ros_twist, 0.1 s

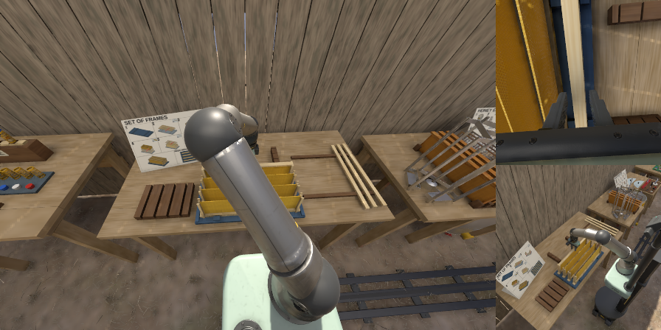R 530 110 149, 0 0 -100, 100 1 0, 31. Base. Camera 9 145 761, 64 -4 -77, -6 -100 0

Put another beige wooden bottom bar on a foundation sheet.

twist: {linear: {x: 0.001, y: -0.069, z: 0.197}, angular: {x: 0.00, y: 0.00, z: 0.00}}
gripper: {position: 0.031}
cmd_vel: {linear: {x: 0.000, y: 0.000}, angular: {z: 0.00}}
